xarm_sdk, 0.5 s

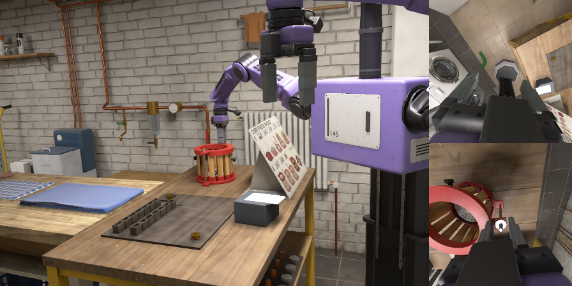R 91 -804 160, 0 0 -100, -73 -69 0, 35. L 536 211 436, 0 0 -100, 0 -100 0, 94. Base. Camera 1006 772 494, -48 -86 -19, -87 49 -6
right.set_servo_cartesian([90.9, -804.0, 160.1, -179.9, 0.1, -46.7])
right.set_gripper_position(319)
left.set_servo_cartesian([536.3, 210.5, 436.1, 180.0, 0.0, 0.0])
left.set_gripper_position(850)
base.move(0.0, 0.0, 0.0)

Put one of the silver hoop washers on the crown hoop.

right.set_servo_cartesian([93.4, -802.9, 199.0, -179.9, 0.1, -46.4])
right.set_gripper_position(365)
left.set_servo_cartesian([536.4, 210.4, 436.1, 180.0, 0.0, 0.0])
base.move(-0.1, 0.0, 0.0)
